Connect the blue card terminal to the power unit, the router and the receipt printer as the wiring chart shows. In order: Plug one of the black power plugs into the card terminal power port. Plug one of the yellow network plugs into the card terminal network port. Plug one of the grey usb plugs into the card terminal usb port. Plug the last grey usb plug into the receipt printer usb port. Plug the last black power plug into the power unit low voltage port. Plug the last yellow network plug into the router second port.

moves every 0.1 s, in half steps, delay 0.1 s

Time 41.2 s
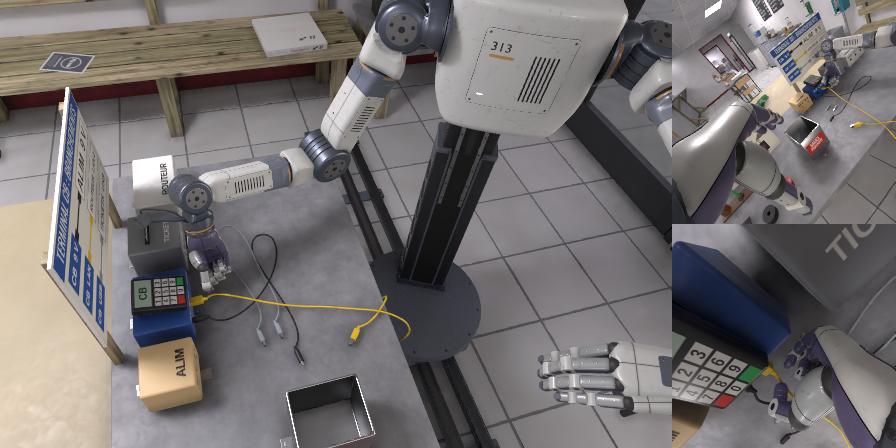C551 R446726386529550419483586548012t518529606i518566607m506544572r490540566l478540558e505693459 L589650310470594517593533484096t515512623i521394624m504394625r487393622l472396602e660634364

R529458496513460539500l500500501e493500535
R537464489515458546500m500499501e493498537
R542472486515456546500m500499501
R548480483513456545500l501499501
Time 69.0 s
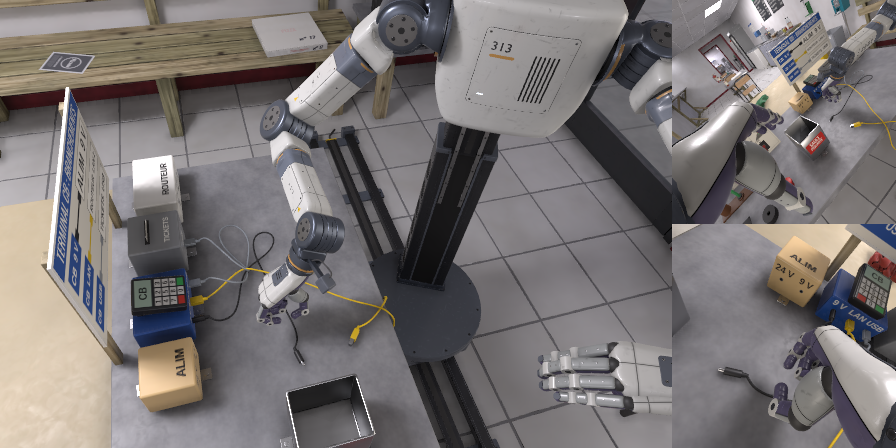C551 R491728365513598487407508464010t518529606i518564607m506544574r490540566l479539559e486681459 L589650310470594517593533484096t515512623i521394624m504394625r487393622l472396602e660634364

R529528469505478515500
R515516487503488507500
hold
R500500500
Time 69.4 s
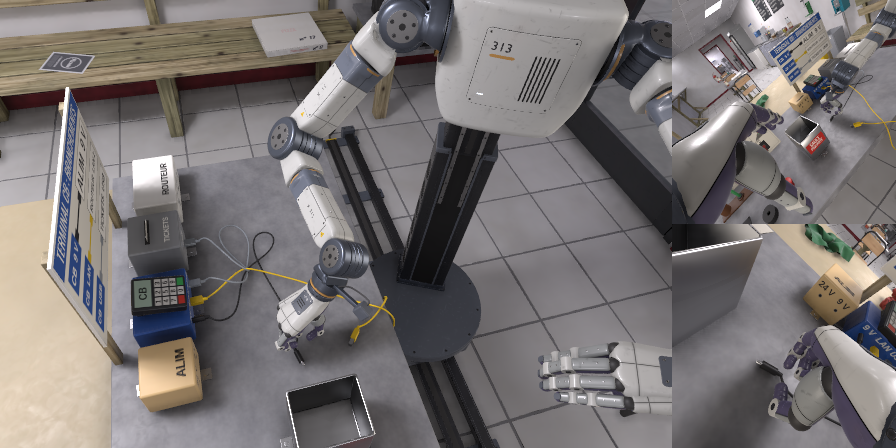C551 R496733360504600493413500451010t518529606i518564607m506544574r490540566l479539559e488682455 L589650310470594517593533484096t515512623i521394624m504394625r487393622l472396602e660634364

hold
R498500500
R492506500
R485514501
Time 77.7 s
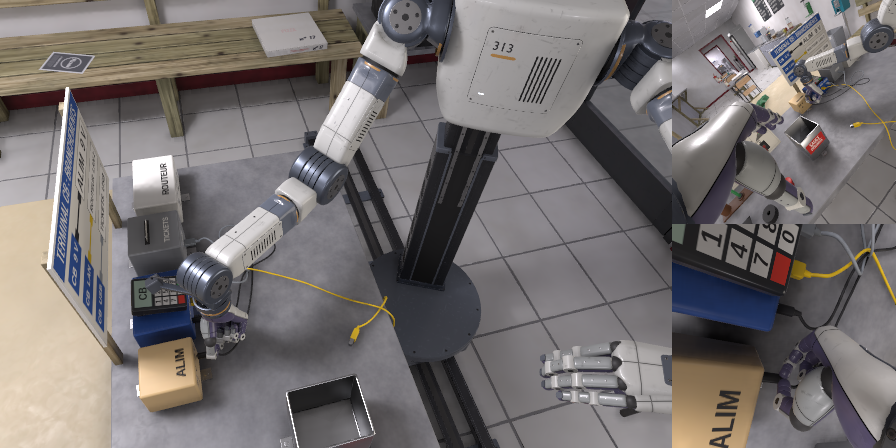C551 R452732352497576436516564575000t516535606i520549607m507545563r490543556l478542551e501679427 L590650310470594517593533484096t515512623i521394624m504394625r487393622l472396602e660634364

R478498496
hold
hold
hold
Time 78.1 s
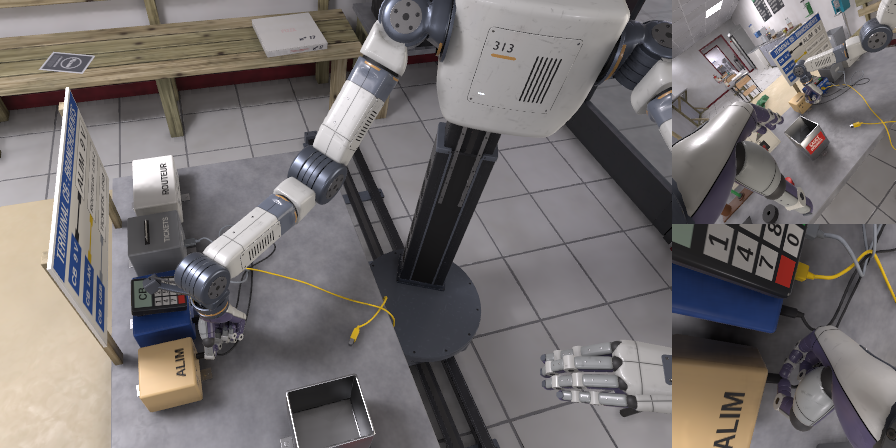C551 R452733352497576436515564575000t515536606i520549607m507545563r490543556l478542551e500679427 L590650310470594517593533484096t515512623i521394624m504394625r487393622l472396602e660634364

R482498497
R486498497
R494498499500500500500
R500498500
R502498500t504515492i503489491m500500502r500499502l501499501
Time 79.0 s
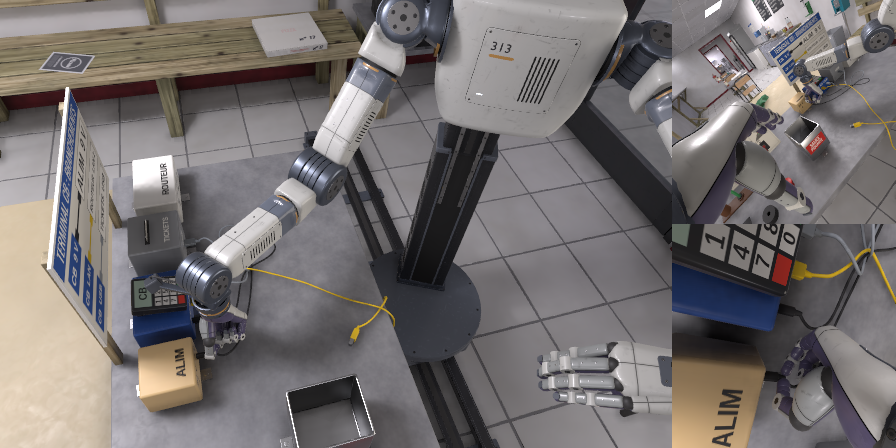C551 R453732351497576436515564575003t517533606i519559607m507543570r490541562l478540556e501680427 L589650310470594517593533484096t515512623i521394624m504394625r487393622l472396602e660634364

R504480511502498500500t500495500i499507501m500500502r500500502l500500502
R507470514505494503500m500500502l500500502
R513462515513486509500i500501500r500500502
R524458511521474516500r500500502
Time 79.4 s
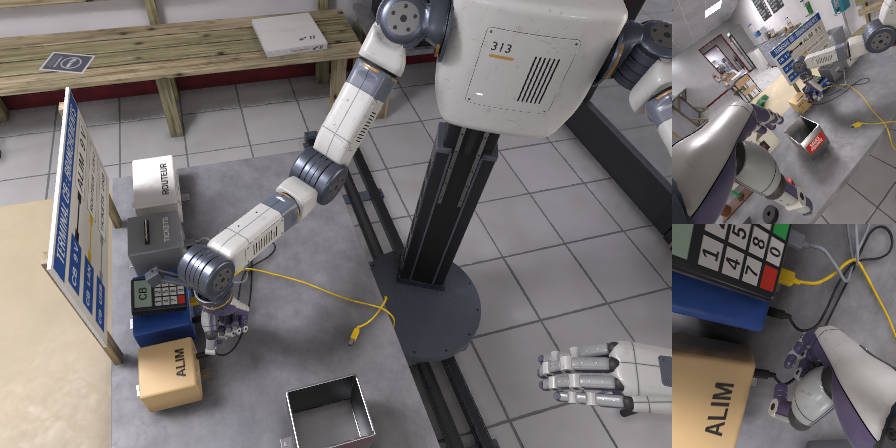C551 R455726354498579439510561579011t517529606i518566608m507543574r490541564l478540558e502681429 L589650310470594517593533484096t515512623i521394624m504394625r487393622l472396602e660634364

R535458507528462522500r500500502l501500501
R546464503532456525500
R554472505534456525500l500499501e498496498
R548482503527466520500
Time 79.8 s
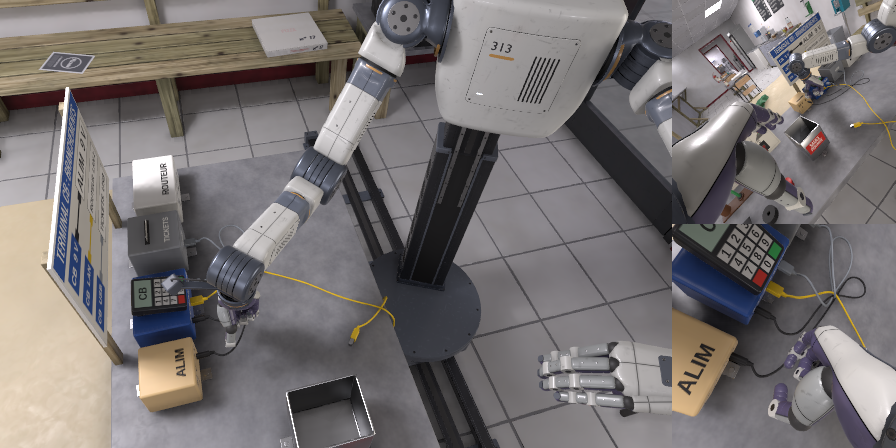C551 R466718356498591460472538588011t517528606i518566608m507543575r490540566l479539559e502681428 L589650310470594517593533484096t515512623i521394624m504394625r487393622l472396602e660634364

R533486496516478513500e471484504
R527492497513482509500e430462515
R524496505513484509500l501500500e420450515
R525498509513486507500e440454506
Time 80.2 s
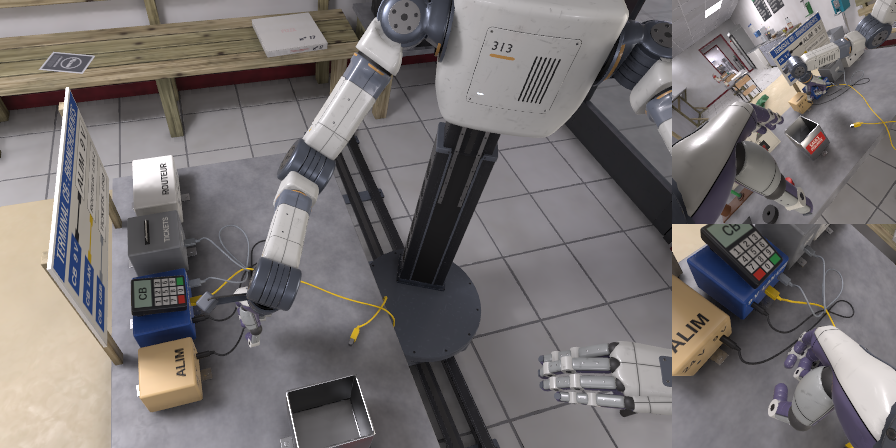C551 R471717357495594467459528587011t517528606i518566608m507543575r490540566l478539560e491674430 L589650310470594517593533484096t515512623i521394624m504394625r487393622l472396602e660634364

R532496504513484507500e454456493
R546496503518476512500e457444479
R558496503523470517500e464432464
R564500507525468517500e479428451
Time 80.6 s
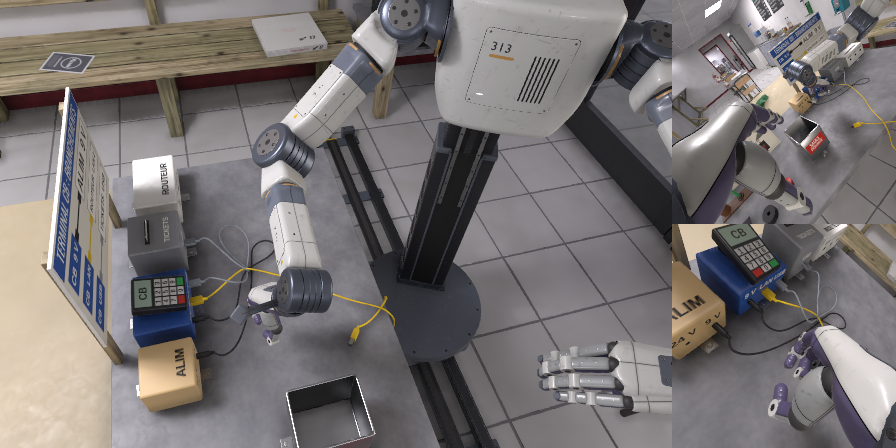C551 R481716358490597479443512581011t517528606i518566608m507543575r490540566l479539560e482663426 L589650310470594517593533484096t515512623i521394624m504394625r487393622l472396602e660634364

R572504508527466518500e498432436
R580508508531462520500e519434426
R590512508534458523500e544438411
R596518509534456525500e567448407
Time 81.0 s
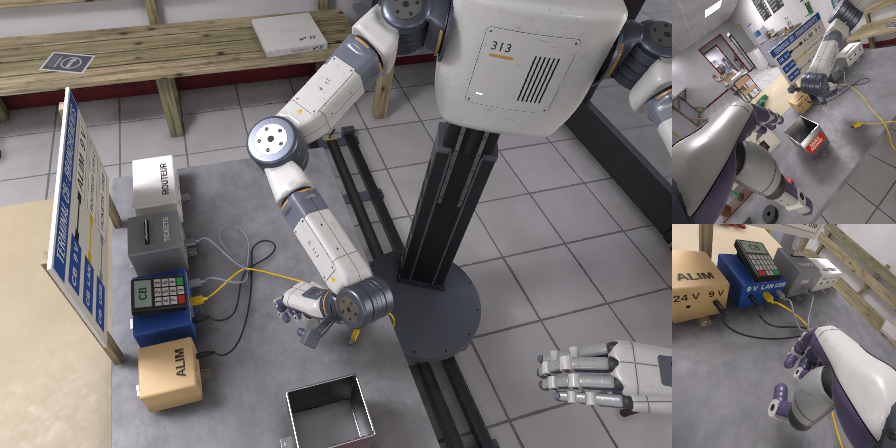C551 R497718361479598496423486562011t517528606i518566608m507543575r490540566l479539560e486649411 L589650310470594517593533484096t515512623i521394624m504394625r487393622l472396602e660634364

R600526510528464522500e583470419
R604534512523472517500e597492432
R604544512515482509500e597516452
R600554512507492504500
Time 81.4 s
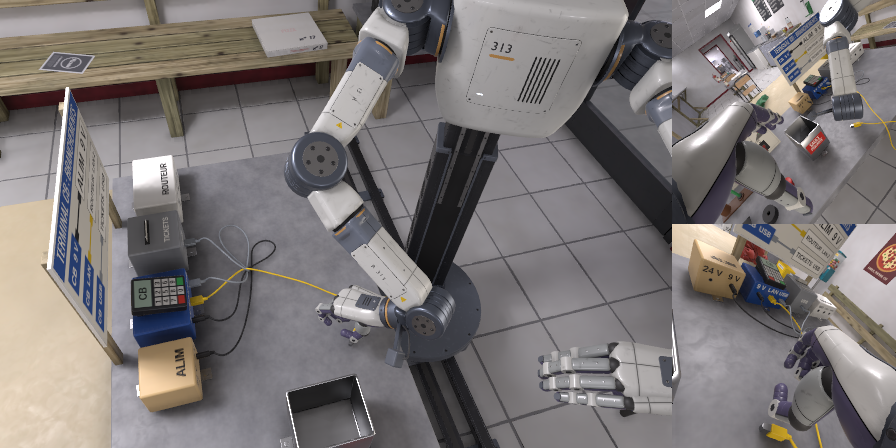C551 R520726363466594506415467540011t517528606i518566608m507543575r490540566l479539560e505647397 L589650310470594517593533484096t515512623i521394624m504394625r487393622l472396602e660634364

R576550509
R550538506
R522520502500500498500
hold
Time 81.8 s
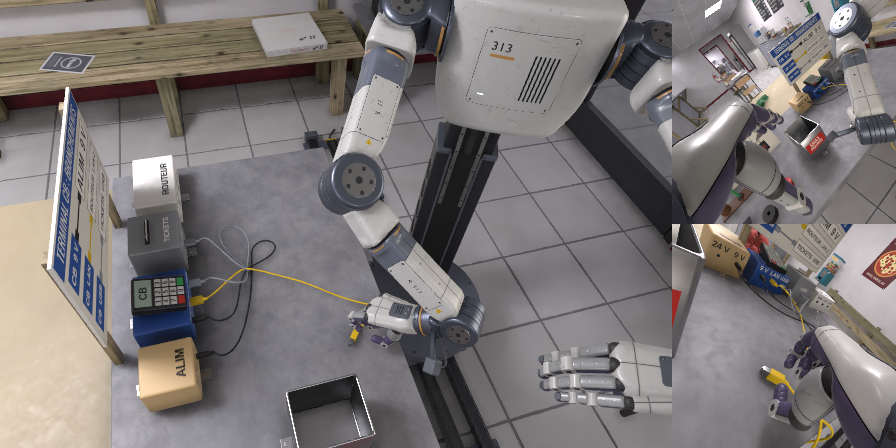C551 R529733365466594507415466540011t517528606i518566608m507543575r490540566l479539560e516654396 L589650310470594517593533484096t515512623i521394624m504394625r487393622l472396602e660634364

hold
R500500500
hold
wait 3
R500500500
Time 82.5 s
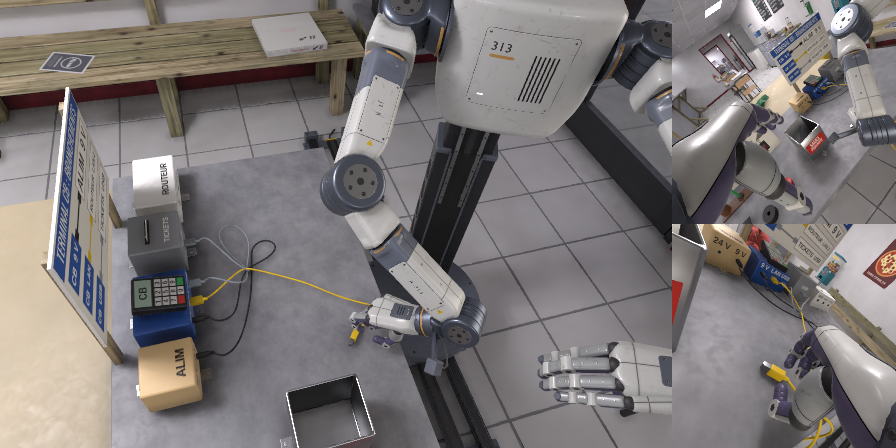C551 R529733365466594507414467540011t517528606i518566608m507543575r490540566l479539560e516654396 L589650310470594517593533484096t515512623i521394624m504394625r487393622l472396602e660634364

R504500499 B500500498
R509500496500498500500 B500500495
R512500492500496500500 B500500492
R514500489500494500500 B500500490
R519500487500494500500 B500500487
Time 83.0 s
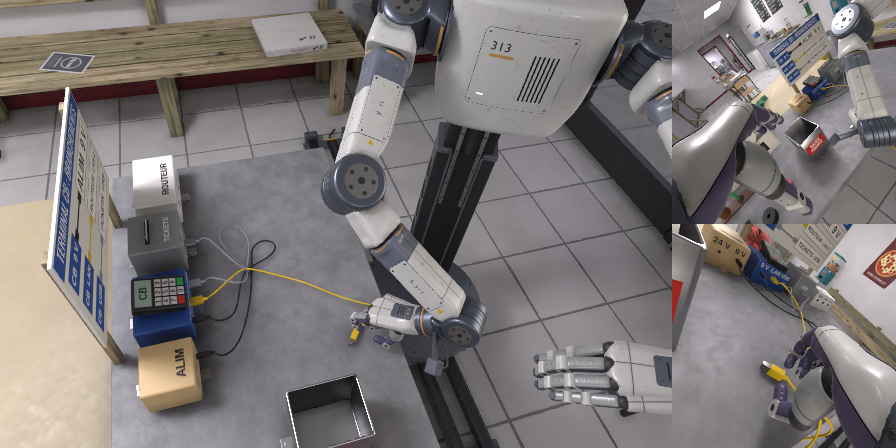C551 R530733365466594507414467539011t517528606i518566608m507543575r490540566l479539560e517654397 L587650310470594518593533483096t515512623i521394624m504394625r487393622l472396602e658634363

R523500486500494500500 B500500485
R527500485500494500500 B500500483
R528500483500494500500 B500500481
R532500482500492500500 B500500480
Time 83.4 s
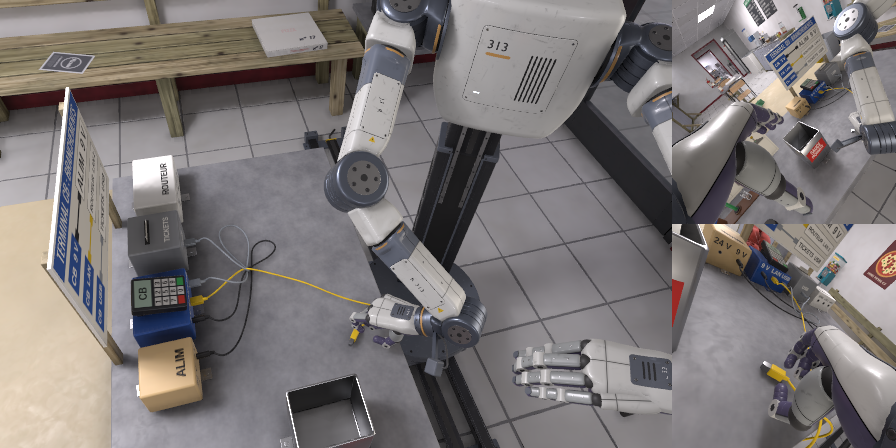C551 R530733365466594507415466540011t517528606i518566608m507543575r490540566l479539560e518654399 L579650311471594519592533478096t515512623i521394624m504394625r487393622l472396602e652634360

R534500480500490500500 B500500479
R536500481500490500500 B500500478
R537500479500490500500 B500500476
R537500479498490500500 B500500476
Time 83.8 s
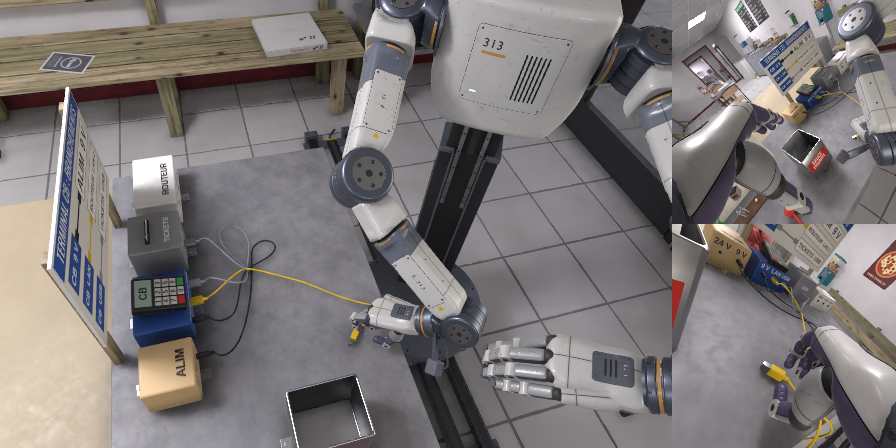C551 R530733365466594507414466539011t517528606i518566608m507543575r490540566l479539560e521655403 L569650312472594521590533473096t515512623i521394624m504394625r487393622l472396602e645634357

R537500479498490500500 B500500476
R534500480500492500500 B500500477
R536500481500492500500 B500500477
R534500480500490500500 B500500478
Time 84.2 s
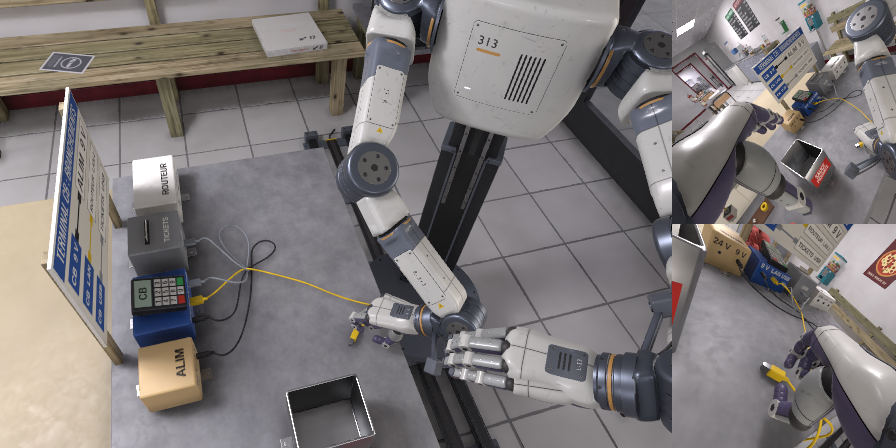C551 R529733365466594507415467540011t517528606i518566608m507543575r490540566l479539560e524655407 L557650315474594523588533466096t515512623i521394624m504394625r487393622l472396602e636634354

R533500480500490500500 B500500479
R530500482500492500500 B500500480
R527500485500494500500 B500500482
R523500486500494500500 B500500484
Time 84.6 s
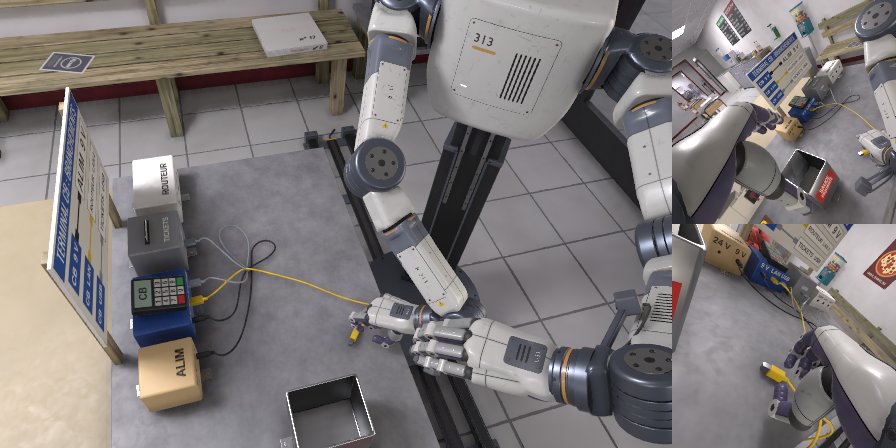C551 R529733365467594507415467540011t517528606i518566608m507543575r490540566l479539560e528656410 L547650318476594525586533461096t515512623i521394624m504394625r487393622l472396602e629634351

R521500488500494500500 B500500487
R518500489 B500500489
R514500493500496500500 B500500492
R509500496 B500500494
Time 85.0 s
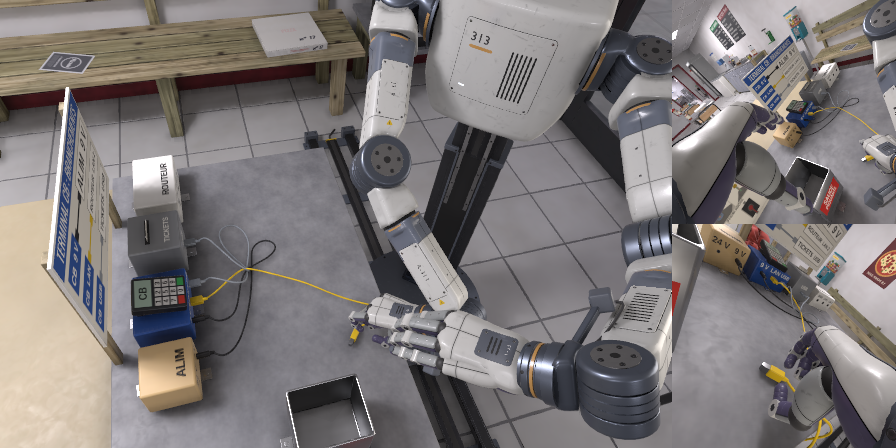C551 R529733365467594507415467540011t517528606i518566608m507543575r490540566l479539560e530656412 L542650320476594525584533458096t515512623i521394624m504394625r487393622l472396602e625634350

R505500497 B500500496
hold
hold
hold
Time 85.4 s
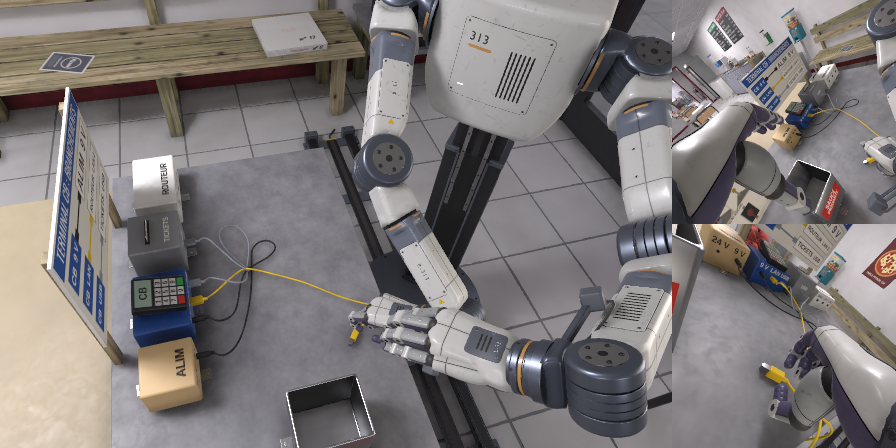C551 R529733365467594507415467540011t517528606i518566608m507543575r490540566l479539560e530656412 L540650320477594526584533457096t515512623i521394624m504394625r487393622l472396602e624634350

R496504507
R490506518500498500500
R484512529e458516518
R479516535498496500500e452528527
R482520529e464530526
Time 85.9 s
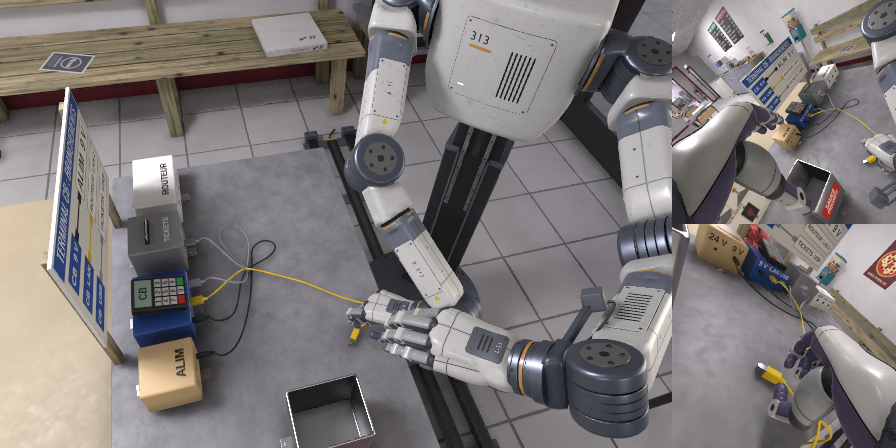C551 R527735369467594507414467539011t517528606i518566608m507543575r490540566l479539560e523659415 L540650320477594526584533457096t515512623i521394624m504394625r487393622l472396602e624634350

R488522518e484522519
R496522507e502520513
R500518502e508516510
R500510500e507512507
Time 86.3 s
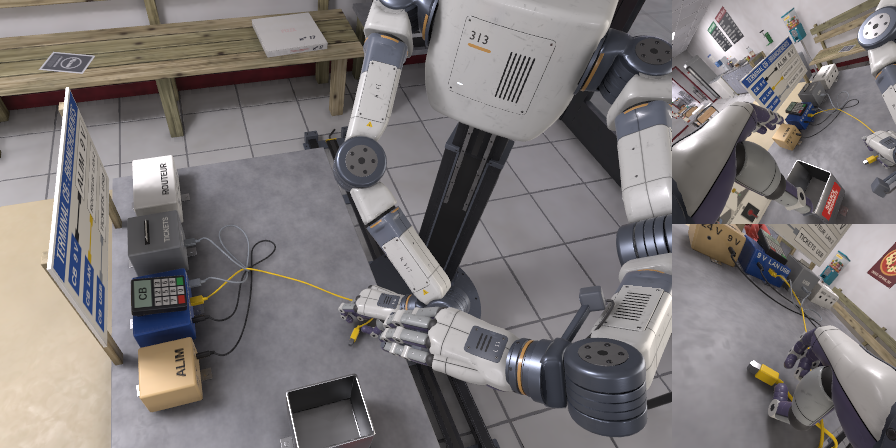C551 R525739373467594506414467538011t517529606i518566608m507543575r490540566l479539560e521663418 L540650320477594526584533457096t515512623i521394624m504394625r487393622l472396602e624634350

R500510502e507512507
Rt500504500i500495500
hold
Ri501495500
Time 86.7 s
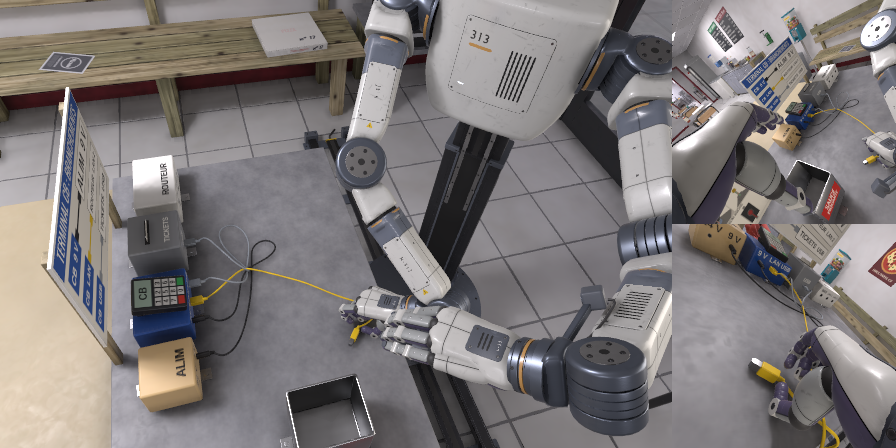C551 R525739372467594505413468539008t518530606i518563608m507543575r490540566l479539560e521664419 L540650321477594526584533457096t515512623i521394624m504394625r487393622l472396602e624634350

Rt500503500i501495500
Ri500495500
Rt500499500i500495500
Rt500497500i500495500
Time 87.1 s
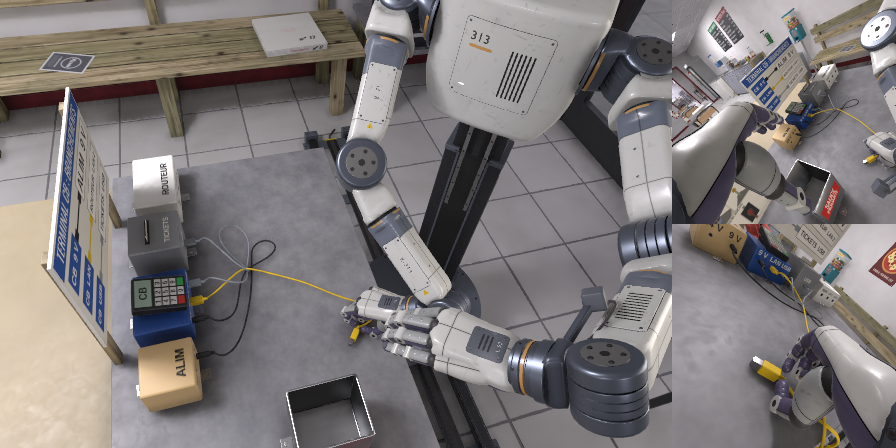C551 R525739372467594505413468539002t518533606i518557608m507543575r490540566l479539560e522664419 L540650320477594526584533457096t515512623i521394624m504394625r487393622l472396602e624634350

Ri501495500
Ri501495500
Ri501495499
Ri501495498
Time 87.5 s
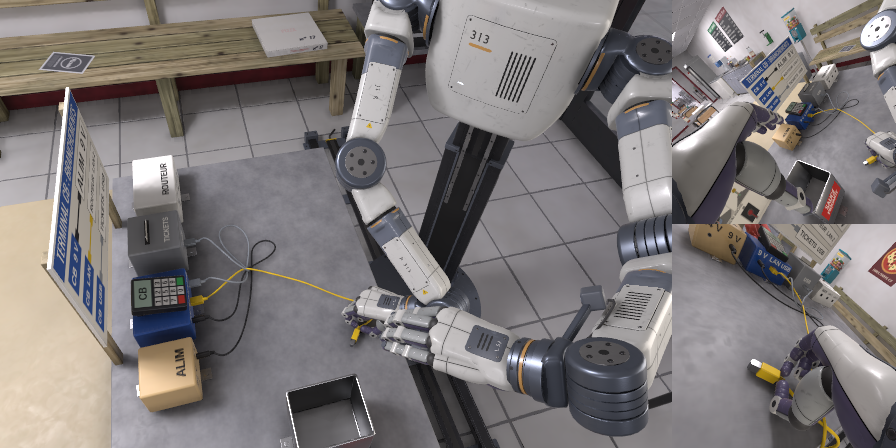C551 R525739373467594505414468539000t518532605i519552608m507543575r490540566l479539560e521664419 L540650321477594526584533457096t515512623i521394624m504394625r487393622l472396602e624634350

Rt500503500i500496498m500500499l500500499
Rt501511496i502490493m500500497r500500497l500500498
Rt502518491i503485488l500500497
R498504500t502519490i504483486m500500497r500500497
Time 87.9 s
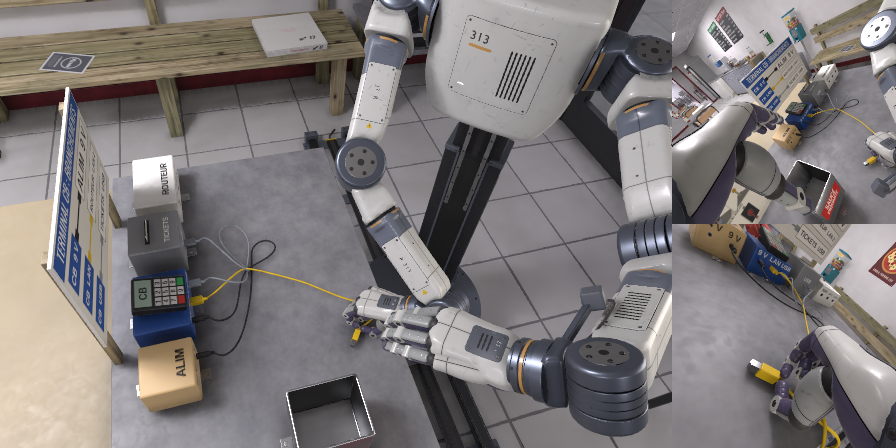C551 R525740373467594505413468538000t518534606i519550608m507543573r490540564l479539558e522665419 L540650320477594526584533457096t515512623i521394624m504394625r487393622l472396602e624634350

R498500500t502519489i504482485m500500497r500500497l501501497
R498492500m500500497
R498484500t502519489i504481484m500500497r500500497l501501498
R500472498t502515491i504484487m500500497r500500497l500500498e484478489
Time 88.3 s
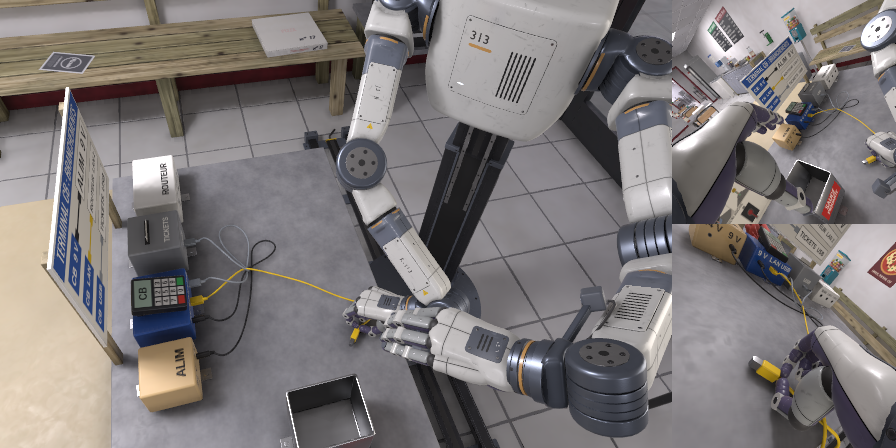C551 R525739373467594506414467538000t518535606i519551609m507543569r491540561l479540555e521664419 L540650320477594526584533457096t515512623i521394624m504394625r487393622l472396602e624634350

R500462498t501511495i503488491m500500497l500500498e480458478
R500460500t501510495m500500497r499501497l500500498e480454476
R500468502m500500497l500501498e485462483
R500480502t501509495i503489492m500500497e492476488
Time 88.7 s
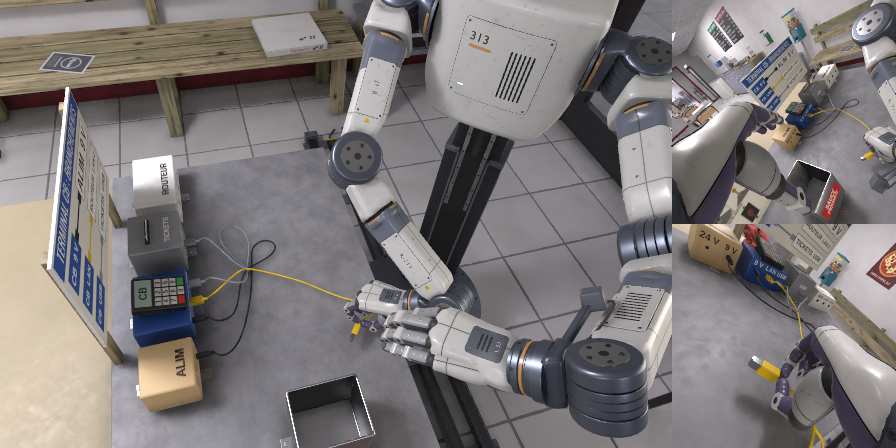C551 R525731373466594505414467538000t518535606i519550609m507544565r490541558l479540553e517656415 L540650320477594526584533457096t515512623i521394624m504394625r487393622l472396602e624634350

Rm500501498r500501499l500501499
Rr500502499
Rl500501499
hold
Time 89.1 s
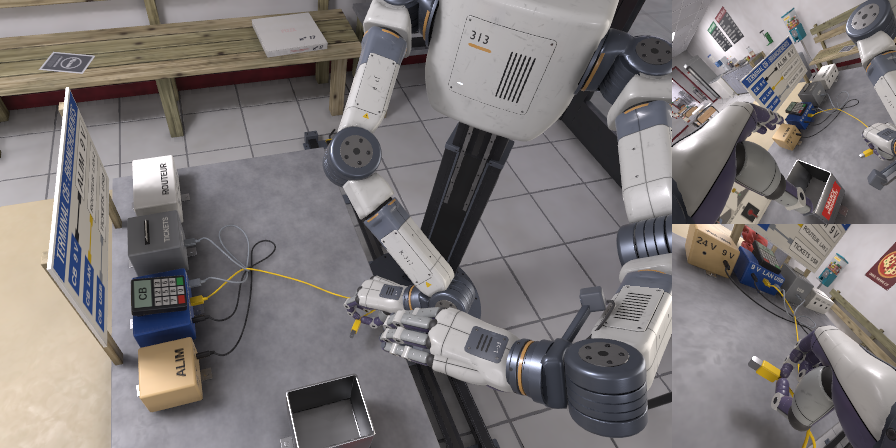C551 R525730373466594506414467538000t518535606i519551609m507544563r490542556l478541551e516654414 L540650320477594526584533457096t515512623i521394624m504394625r487393622l472396602e624634350

R496498501
R482490511498498498500
R459480522496498491500
R431470541493500482500t501510495
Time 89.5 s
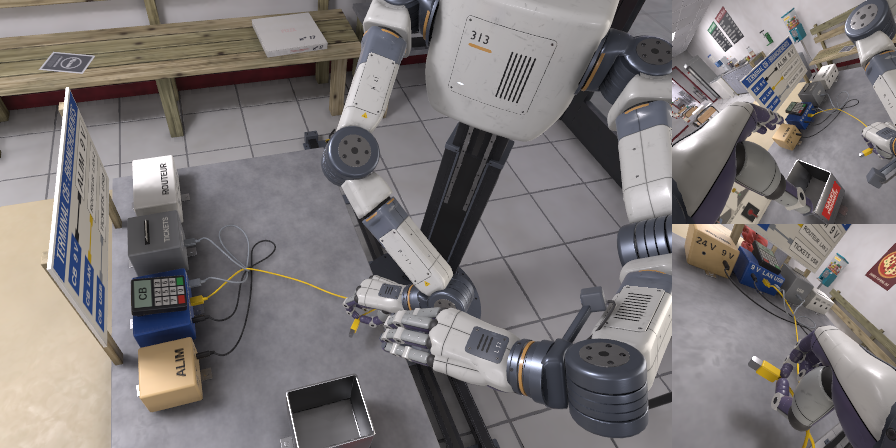C551 R522728374468595505413468538000t518535606i519551609m507544563r490543556l478542551e509653416 L540650320477594526584533457096t515512623i521394624m504394625r487393622l472396602e624634350

R413462558491504474500t501512494i503487490e359458564
R408460574486512469500t501514493i503485489e352454587
R412462583482522466500t502516491i504484487e364462610
R421468588480536466500t502518490i504482486
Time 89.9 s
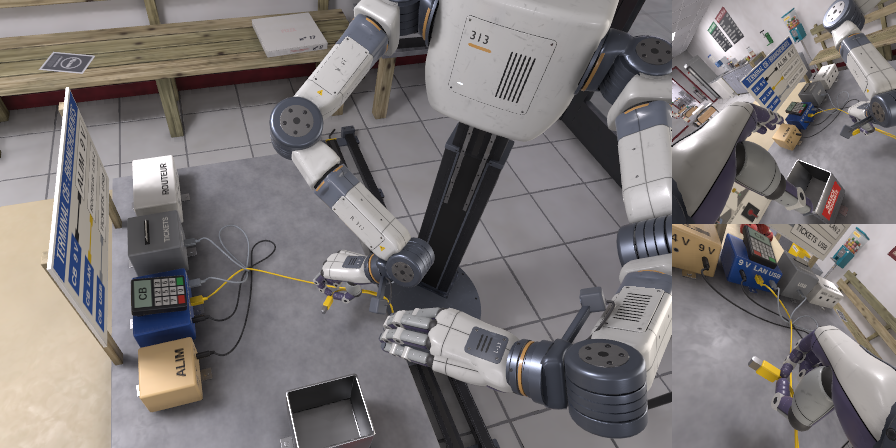C551 R506721387487599497411489544000t518535606i519550609m507544563r490543556l478542551e480645434 L540650320477594526584533457096t515512623i521394624m504394625r487393622l472396602e624634350

R432476588480546466500t502520488i504481483e409512649
R440484588480548469500e442556668
R440488588481548474500i505480483e471574676
R444490587478546479500e495568668
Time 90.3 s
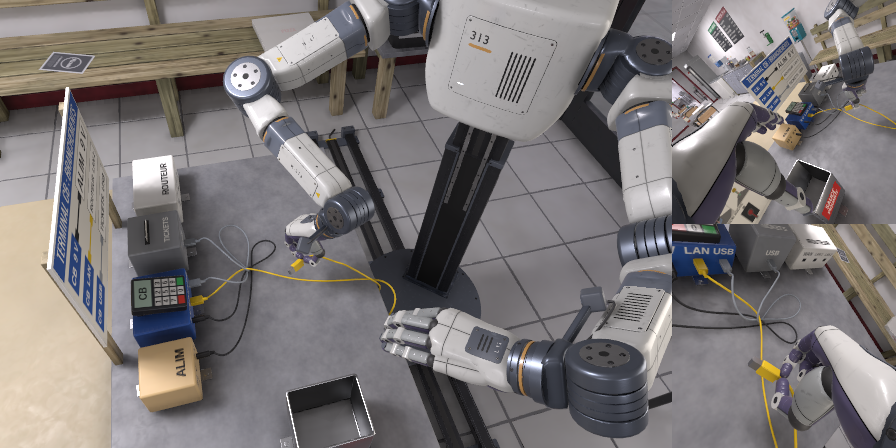C551 R492716405507598483430517570000t518535606i519551609m507544563r490543556l478542551e466653468 L540650320477594526584533457096t515512623i521394624m504394625r487393622l472396602e624634350

R450492586477544483500e513556660
R455494583476538485500e522536647
R458496579476534487500t502518489i504482484e525516640
R459498575476530489500t502520488i505480483e525498629
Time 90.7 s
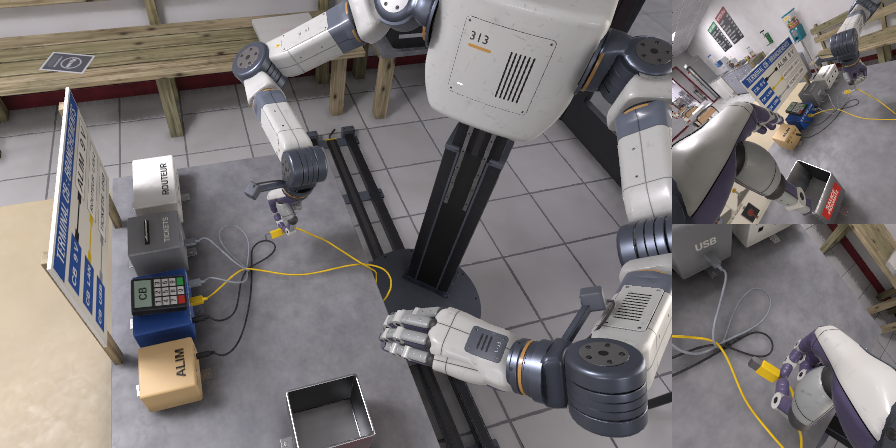C551 R482714422512592464457538582000t518535607i519550609m507544563r490543556l478542551e469661500 L540650320476594526584533457096t515512623i521394624m504394625r487393622l472396602e624634350

R464500568480526490500t502516490i504483486m500501499r500501499e520478616
R471500555483516493500t501512494i503487490e509458589
R477500544485508495500t501510495i503489491e500444571
R480502541487506495500e496436562
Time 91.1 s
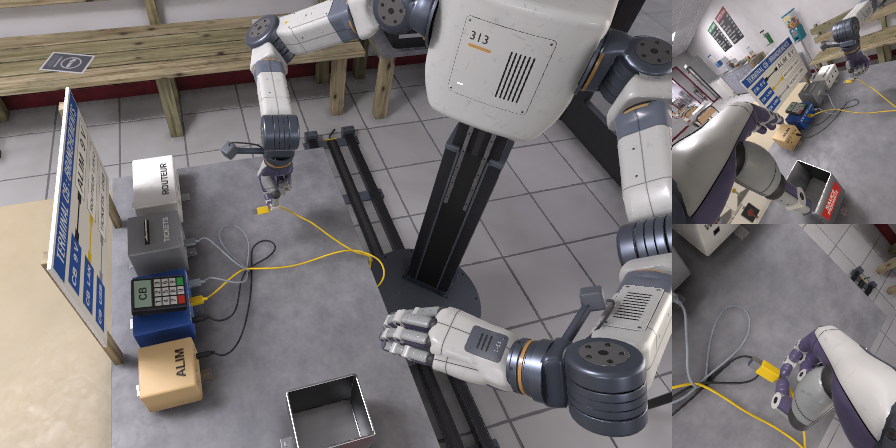C551 R475713434511585449473552581000t518535607i519550609m507545562r490544555l478542551e472653520 L540650320477594526584533457096t515512623i521394624m504394625r487393622l472396602e624634350

R480502541487506495500e495426556
R480502541487506495500e502430553
R480502539485504495500e516452554
R480504541485500495500e541490563
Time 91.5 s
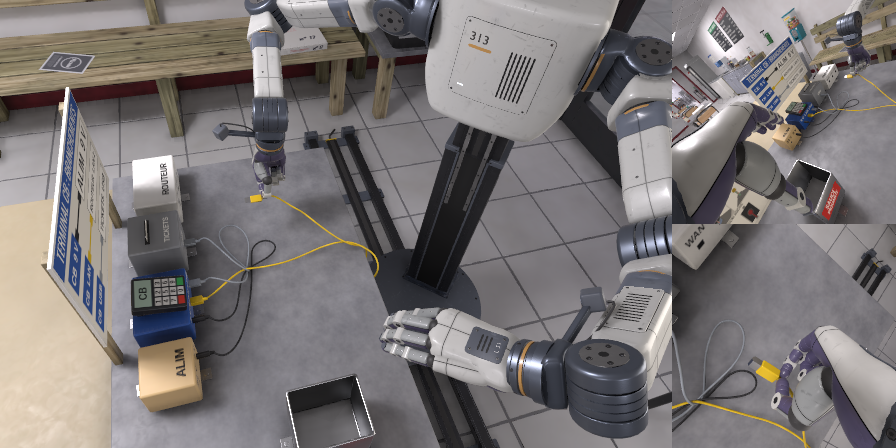C551 R471714442511579440478561576000t518535607i519550609m507545562r490544555l478542550e473640532 L540650320477594526584533457096t515512623i521394624m504394625r487393622l472396602e624634350

R477506546485500495500e567526572
R476506550483500495500e582540571
R476506550483500495500
R471510555481500494500t501511494i503488491m500500501r500500501
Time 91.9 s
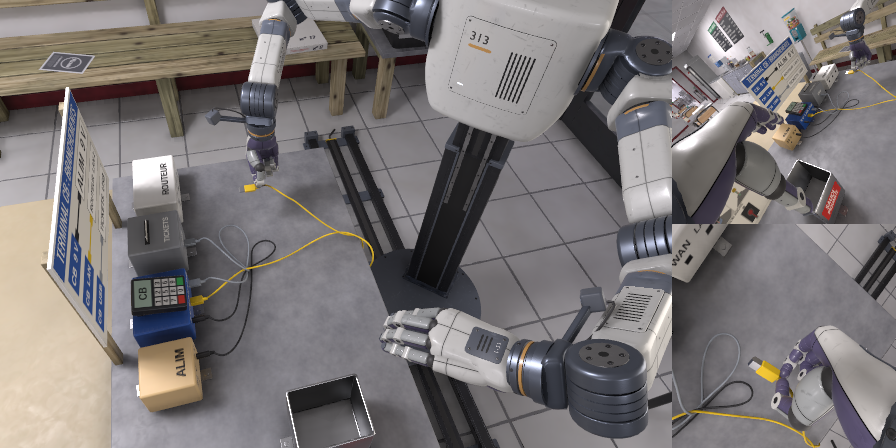C551 R466714452515571431480570568000t518535607i519550609m507545562r490544555l478542550e488646546 L540650320477594526584533457096t515512623i521394624m504394625r487393622l472396602e624634350

R454518577467498491500t501510495i503489492e605534557
R435526601456498487500e632572543
R426536606453498489500t501512494i503487490e604580510
R423546593455498489500t501514492i503485488e546564483
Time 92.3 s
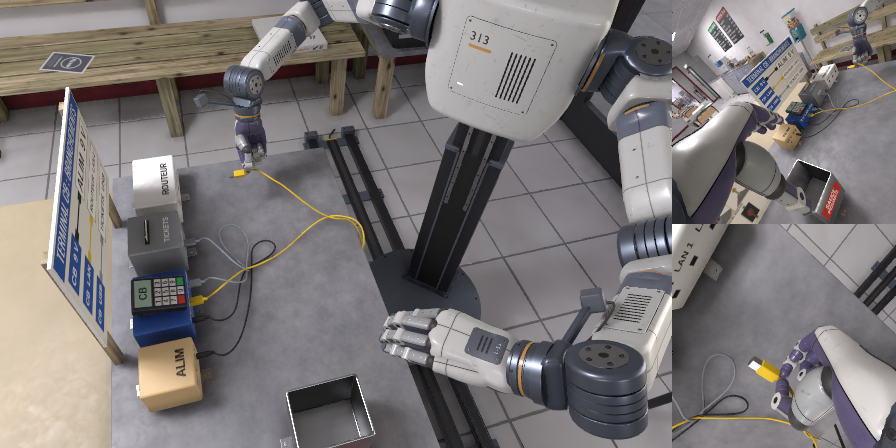C551 R455717469520550416486586548000t518535607i519550609m507545563r490544556l478542551e510657554 L540650320476594526584533457096t515512623i521394624m504394625r487393622l472396602e624634350

R420552564469498494500t502516491i504484487
R423550538484498497500t502518489i504482485
R442538517494498499500t502519488i504481483
R466522506t502520488i505480483
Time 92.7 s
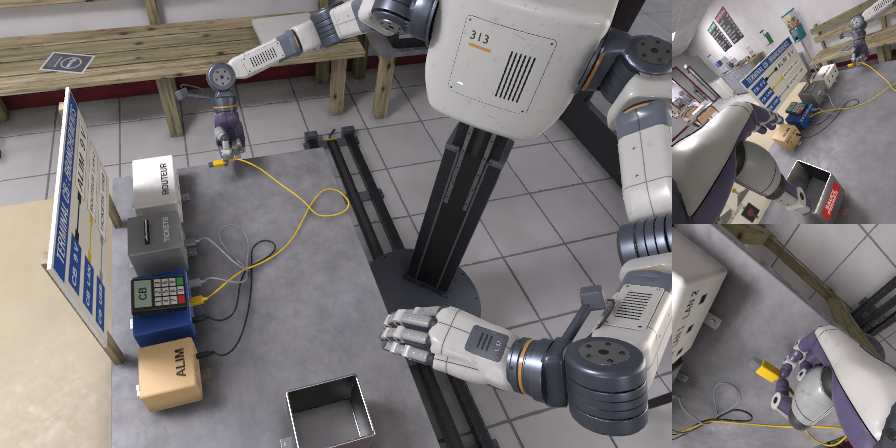C551 R438728481523531408490595530000t518535607i519550609m507545563r490544556l478542551e505664546 L540650320477594526584533457096t515512623i521394624m504394625r487393622l472396602e624634350

R488510500
Rt502516491i504484487m500500499r500500499
Rt501511494i503487490
Rt501510495i503489491
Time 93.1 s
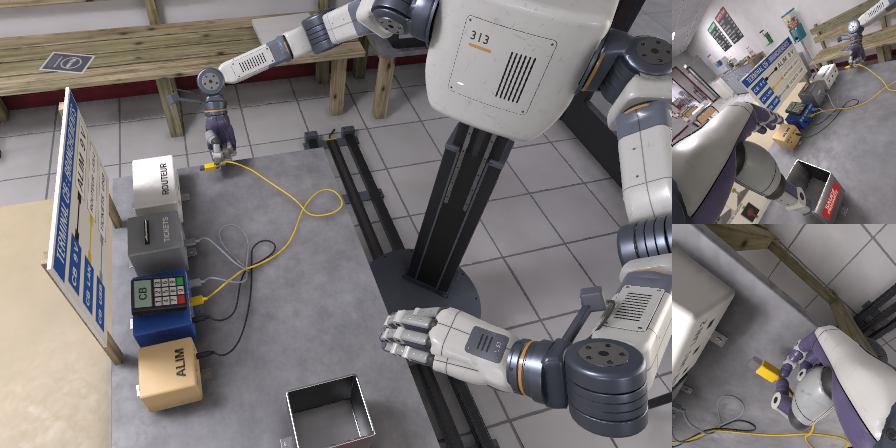C551 R437729481523532408490595530000t518535607i519550609m507545562r490544556l478542551e503665545 L540650320477594526584533457096t515512623i521394624m504394625r487393622l472396602e624634350

R498500500
R490502498
R478504496500502502500
R467508493
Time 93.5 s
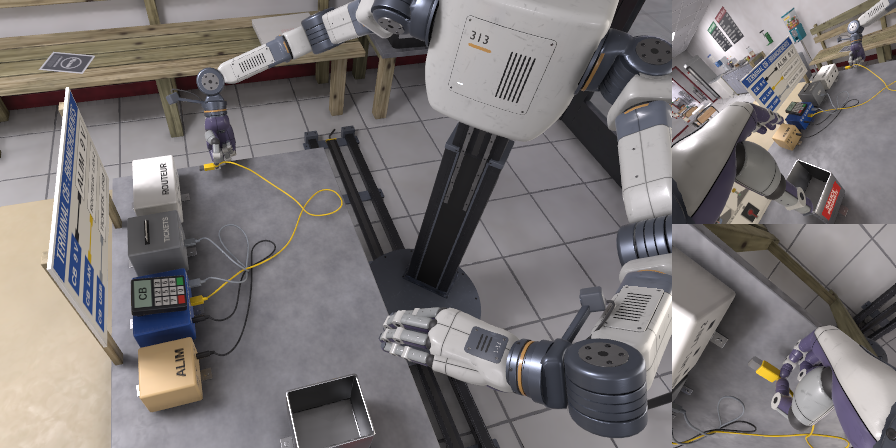C551 R435729481523532408490595530000t518535607i519550609m507545562r490544555l478542550e502665543 L540650320477594526584533457096t515512623i521394624m504394625r487393622l472396602e624634350

R459510492
R459510492502500502500
R467506491
R477502493
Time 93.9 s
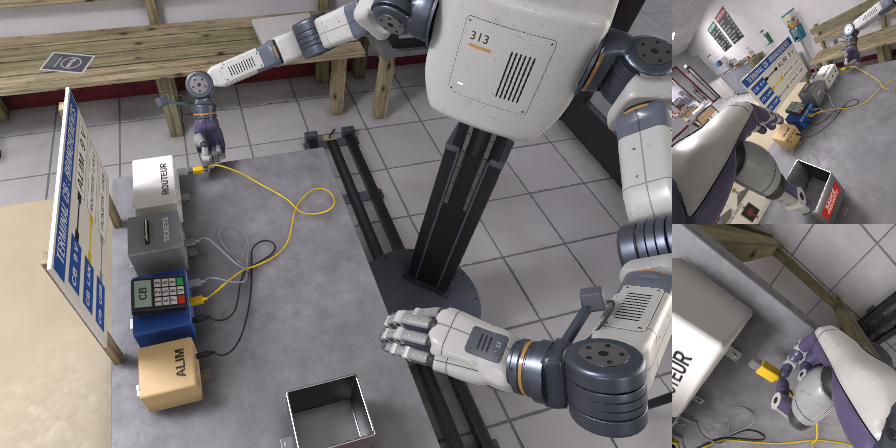C551 R427731479522532408489595530000t518535607i519550609m507545562r490544555l478542550e495666538 L540650320477594526584533457096t515512623i521394624m504394625r487393622l472396602e624634350

R488500498500502500500
R494500499
R498500500
hold
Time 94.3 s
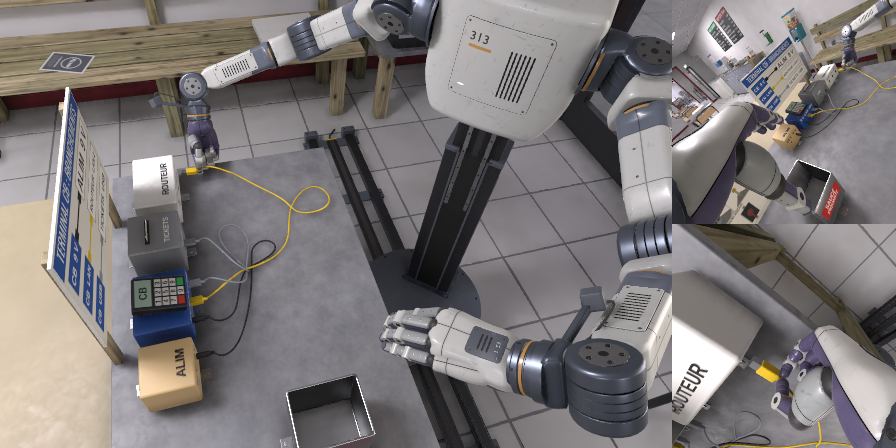C551 R425732478521532408489595530000t518535607i519550609m507545562r490544555l478542550e494666537 L540650320477594526584533457096t515512623i521394624m504394625r487393622l472396602e624634350

hold
R496500497
R495500497498498500500
R493500496
R491500496
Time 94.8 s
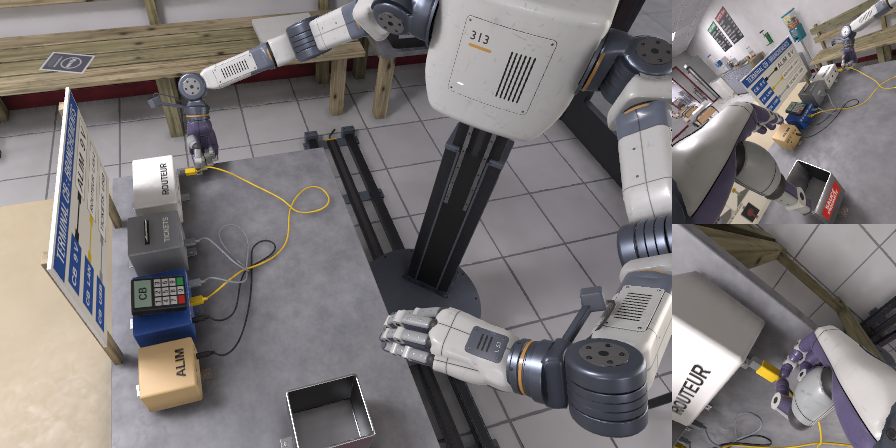C551 R424732478522531408489595530000t518535607i519550609m507545562r490544555l478542550e493666535 L540650320477594526584533457096t515512623i521394624m504394625r487393622l472396602e624634350

R491500496
R492500498
R492500498
R490500498
